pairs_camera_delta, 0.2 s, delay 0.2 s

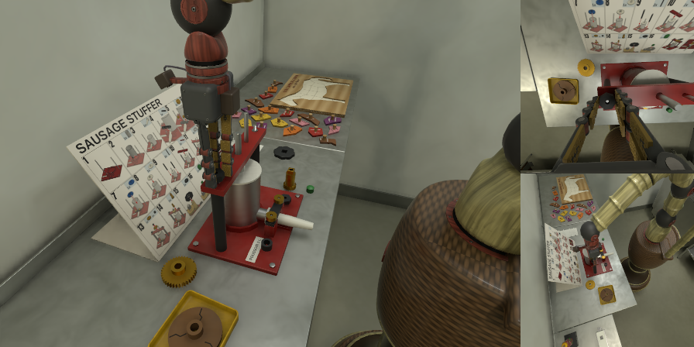R -84 -4 577, -1 81 58, 31 -55 78, 33. Camera 560, 2 -81 -58

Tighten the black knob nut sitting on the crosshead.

position x=+0 y=-1 z=+0 grip=-11
